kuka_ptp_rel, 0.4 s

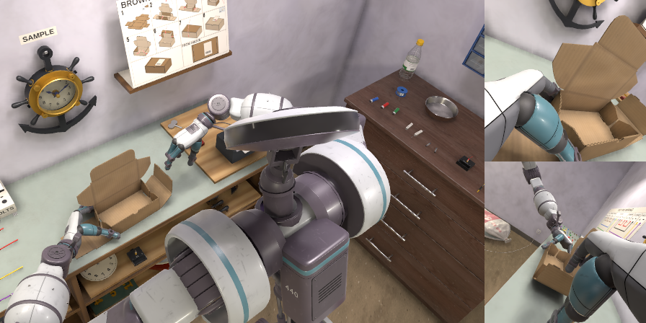R joints 64 52 -61 99 120 -55 -72, 615 -111 121, -1 41 -91, -3 91 41, 65, tips 21 -8 153, 21 100 154, 8 54 93. L joints 36 60 -51 101 132 -15 -11, 607 185 30, -3 -88 -47, -100 3 0, 119, tips 21 15 151, 30 -132 153, 5 -122 154. Torso joints 517. Base. Camera -292 508 1367, 47 -49 -74, -63 -77 11

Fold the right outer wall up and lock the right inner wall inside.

R: PTP_REL {A1 -3.67, A2 -2.52, A3 1.10, A4 -3.20, A5 1.03, A6 0.32, A7 -4.35}
R: GRIP(55.0)
R: SET_thumb({thumb_x -0.1, thumb_y 2.4, thumb_z 0.0})
R: SET_index({index_x 0.1, index_y -2.0, index_z -0.1})
R: SET_middle({middle_x 0.3, middle_y 0.5, middle_z 0.4})
L: PTP_REL {A1 -0.04, A2 0.02, A3 0.06, A4 0.03, A5 0.03, A6 -0.01, A7 -0.03}
L: GRIP(106.9)
